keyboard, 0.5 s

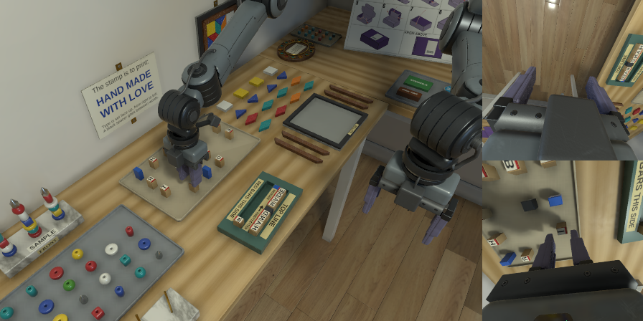R -129 663 598, 0 100 0, 82 0 -58, 30. L 266 509 361, 0 100 0, -80 0 60, 94. Base. Camera 725, 0 71 70, 100 1 0

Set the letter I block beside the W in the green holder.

R> f12
